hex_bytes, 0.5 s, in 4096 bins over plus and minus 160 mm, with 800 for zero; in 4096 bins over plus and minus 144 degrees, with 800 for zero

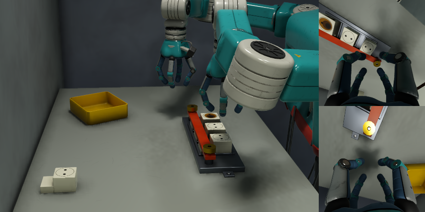R 46 403 1326, 0 100 1, -96 0 30, 45, tips 0 -31 123, 28 0 123, 0 28 123, -28 0 123. L 148 376 1033, -1 100 0, 99 1 -17, 45, tips 0 32 123, 27 0 123, 0 -27 123, -27 0 123. Base. Camera 508, 0 34 94, 100 0 0

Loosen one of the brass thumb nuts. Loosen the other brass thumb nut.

97B64D84F8037FD9E7AD380083880985280081F80085281F7AE80081F6807529098007FF9C9AD78007D781086180082480079F82479F800824800800800
